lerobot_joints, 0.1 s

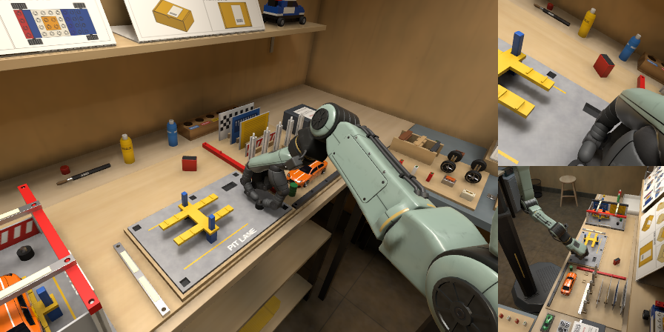R joints 79 -8 105 25 -74 -33, 252 -351 835, 5 16 -99, 71 -70 -8, 6, tips 23 37 129, 25 71 131, 8 54 78, -14 50 70. Torso joints 763. Base. Camera 326 148 1292, -6 -82 -57, -100 2 8
{"j1.pos": 79.2, "j2.pos": -8.4, "j3.pos": 104.7, "j4.pos": 24.7, "j5.pos": -73.6, "j6.pos": -33.3, "grip.pos": 6, "thumb_x.pos": 22.8, "thumb_y.pos": 36.6, "thumb_z.pos": 129.1, "index_x.pos": 24.7, "index_y.pos": 70.5, "index_z.pos": 130.6, "middle_x.pos": 8.3, "middle_y.pos": 53.7, "middle_z.pos": 78.1, "ring_x.pos": -13.5, "ring_y.pos": 50.3, "ring_z.pos": 69.6, "t1.pos": 762.6, "forward.pos": 0.0, "left.pos": 0.0, "turn_left.pos": 0.0}

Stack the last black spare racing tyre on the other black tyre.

{"j1.pos": 79.2, "j2.pos": -8.4, "j3.pos": 104.7, "j4.pos": 24.7, "j5.pos": -73.7, "j6.pos": -33.3, "grip.pos": 7, "thumb_x.pos": 22.7, "thumb_y.pos": 35.1, "thumb_z.pos": 129.1, "index_x.pos": 24.7, "index_y.pos": 71.5, "index_z.pos": 130.8, "middle_x.pos": 8.3, "middle_y.pos": 53.7, "middle_z.pos": 79.2, "ring_x.pos": -13.5, "ring_y.pos": 50.3, "ring_z.pos": 70.8, "t1.pos": 762.5, "forward.pos": 0.0, "left.pos": 0.0, "turn_left.pos": 0.0}
